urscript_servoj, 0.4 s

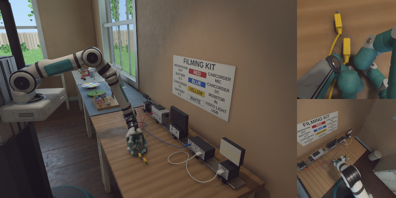R joints -10 67 92 102 -56 118, 623 -104 17, 19 -79 -58, -68 32 -66, 28, tips 0 24 109, 26 -8 108, 11 15 146, 16 -19 81, -17 -6 147. Torso joints 738. Base. Camera 625 -966 649, 6 94 -34, 100 -7 -2
servoj([-0.1809, 1.1707, 1.6006, 1.7755, -0.9834, 2.0647])
rq_move(209)
set_thumb([0.000, 0.024, 0.109])
set_index([0.026, -0.008, 0.108])
set_middle([0.011, 0.015, 0.146])
set_ring([0.016, -0.019, 0.081])
set_little([-0.017, -0.006, 0.147])
set_torso([0.738])
set_base([0.000, 0.000, 0.0000])

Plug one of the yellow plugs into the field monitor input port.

servoj([-0.1810, 1.1714, 1.5997, 1.7759, -0.9837, 2.0637])
rq_move(226)
set_thumb([0.000, 0.028, 0.100])
set_middle([-0.002, -0.003, 0.133])
set_ring([0.013, -0.017, 0.093])
set_little([-0.003, -0.001, 0.139])
